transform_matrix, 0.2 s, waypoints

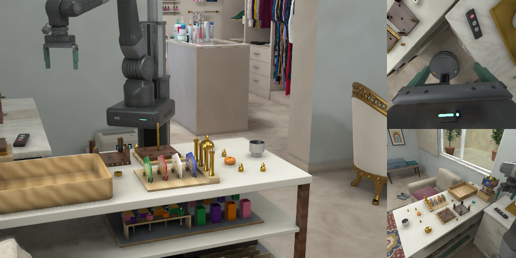R 475 -170 321, 0 0 -100, 0 -100 0, 110. Base. Camera 2244 798 564, -94 -23 -25, -24 97 0
matrix: 1.000 0.000 -0.001 0.475 0.000 -1.000 0.000 -0.170 -0.001 0.000 -1.000 0.321; gripper: 0.110
base: 0.000 0.000 0.000

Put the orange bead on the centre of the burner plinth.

matrix: 1.000 0.000 -0.001 0.475 0.000 -1.000 0.000 -0.170 -0.001 0.000 -1.000 0.322
